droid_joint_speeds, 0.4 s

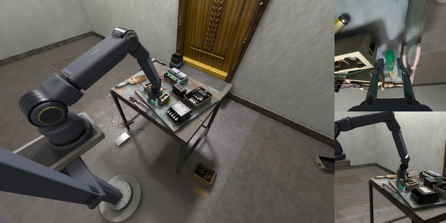R joints -5 71 -1 88 56 27 52, 571 114 52, 6 37 -93, -99 16 0, 33. Camera 166 -408 721, 47 43 -77, 68 -74 0

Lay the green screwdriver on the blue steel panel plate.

[-0.05, -0.35, -0.10, 0.21, -0.08, 0.14, 0.13, 0.66]
